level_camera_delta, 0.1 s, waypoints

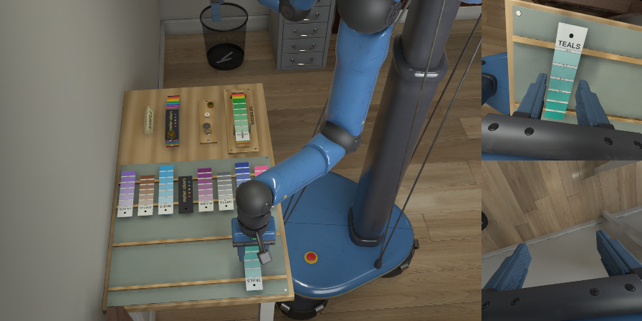R -89 1027 1542, 0 100 0, -6 0 -100, 94. L 19 1081 619, 0 100 0, -100 0 -7, 43. Base. Camera 1121, -1 77 64, 100 1 0

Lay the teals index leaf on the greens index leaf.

R500500500 L500506495499500500500 B500500500
